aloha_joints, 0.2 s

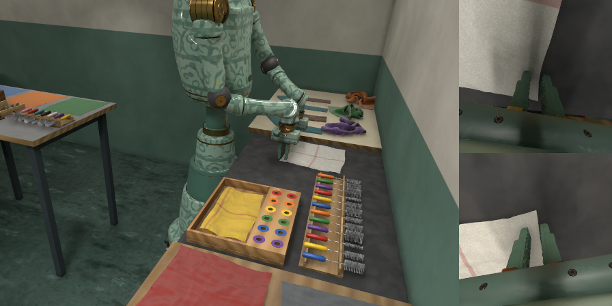R joints 5 -4 -25 81 146 104 89, 331 -84 13, 0 0 -100, -100 10 0, 16. L joints 27 16 -64 78 58 -93 -15, 351 95 13, 0 1 -100, -99 11 0, 16. Torso joints 500. Base. Camera 455 -1420 646, -24 87 -43, 96 28 5
[0.473, 0.288, -1.112, 1.358, 1.017, -1.616, -0.268, 0.15, 0.088, -0.065, -0.445, 1.412, 2.540, 1.807, 1.555, 0.15, 0.500, 0.000, 0.000, 0.000]

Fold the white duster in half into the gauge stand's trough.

[0.471, 0.290, -1.111, 1.369, 1.026, -1.630, -0.260, 0.14, 0.090, -0.062, -0.448, 1.420, 2.537, 1.825, 1.549, 0.14, 0.500, 0.000, 0.000, 0.000]
